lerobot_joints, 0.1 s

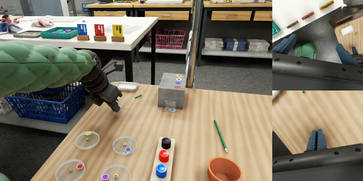R joints 90 78 -112 114 65 -46 33, 709 -492 29, 44 10 -89, 22 -98 0, 4. L joints 98 14 -85 76 95 -98 63, 865 -96 355, 0 0 -100, 0 -100 0, 110. Torso joints 588. Camera 444 -994 407, 51 71 -49, 81 -59 -3
{"right_j1.pos": 89.9, "right_j2.pos": 77.8, "right_j3.pos": -112.3, "right_j4.pos": 113.7, "right_j5.pos": 64.8, "right_j6.pos": -45.9, "right_j7.pos": 33.4, "right_grip.pos": 4, "left_j1.pos": 97.9, "left_j2.pos": 13.5, "left_j3.pos": -84.9, "left_j4.pos": 76.1, "left_j5.pos": 95.5, "left_j6.pos": -98.3, "left_j7.pos": 63.3, "left_grip.pos": 100, "t1.pos": 587.6}

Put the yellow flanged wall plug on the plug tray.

{"right_j1.pos": 90.7, "right_j2.pos": 74.8, "right_j3.pos": -110.6, "right_j4.pos": 113.0, "right_j5.pos": 66.1, "right_j6.pos": -48.4, "right_j7.pos": 34.8, "right_grip.pos": 0, "left_j1.pos": 97.9, "left_j2.pos": 13.5, "left_j3.pos": -84.9, "left_j4.pos": 76.1, "left_j5.pos": 95.5, "left_j6.pos": -98.3, "left_j7.pos": 63.3, "left_grip.pos": 100, "t1.pos": 587.6}
